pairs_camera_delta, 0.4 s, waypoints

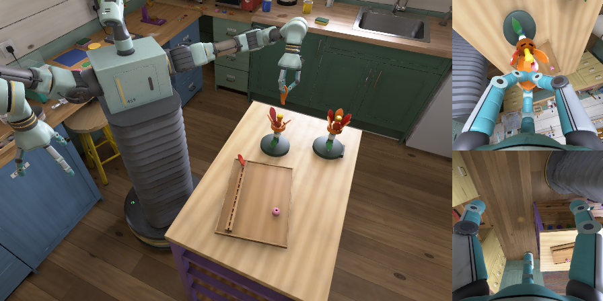R -525 34 856, 0 69 73, 87 -36 33, 142, tips 0 -82 147, 71 41 147, -71 41 147. L 249 -257 1205, -11 92 38, 96 20 -19, 1, tips 0 8 145, 6 -2 145, -10 -5 147. Base. Camera 991, 0 -69 -73

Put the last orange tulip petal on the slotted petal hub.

R: position x=+0 y=+0 z=+0 | L: position x=+5 y=+51 z=+44 rotation rx=+1.7 ry=-25.0 rz=-6.5 grip=+5 thumb thumb_x=+0 thumb_y=-14 thumb_z=-8 index index_x=-18 index_y=+8 index_z=-12 middle middle_x=+21 middle_y=+13 middle_z=-15 | base forward=+0 left=+0 turn_left=+0.0
